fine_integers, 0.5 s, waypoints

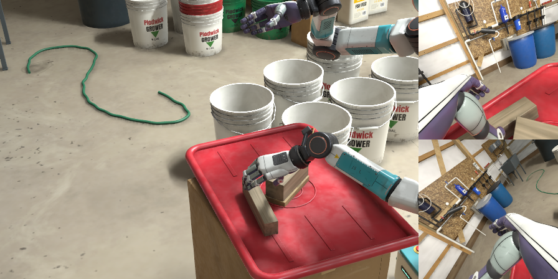R 600 -267 1075, 87 45 -19, 42 -89 -20, 93, tips 15 -10 122, 21 103 119, 4 105 123, -13 105 119, -28 101 98. L 677 10 719, 23 -35 -91, -96 8 -27, 76, tips 15 -2 122, 21 -93 122, 4 -93 123, -12 -94 120, -27 -94 102. Camera 1093 1359 1716, -17 -84 -52, -97 23 -5
60014,-26740,107509,-21236,-2873,-16574,9310,1482,-972,12204,2128,10338,11906,393,10506,12291,-1256,10536,11947,-2837,10149,9843,67706,1017,71901,19916,-22586,6477,7597,1502,-188,12202,2140,-9260,12191,391,-9311,12264,-1232,-9380,11980,-2740,-9364,10242

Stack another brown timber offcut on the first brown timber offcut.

59940,-26771,107530,-21232,-2871,-16582,9310,1481,-970,12204,2128,10337,11907,393,10506,12291,-1256,10535,11947,-2837,10149,9843,68180,1363,69091,20259,-21451,7113,7605,1511,-207,12207,2139,-9352,12200,395,-9325,12264,-1228,-9426,11978,-2734,-9378,10229
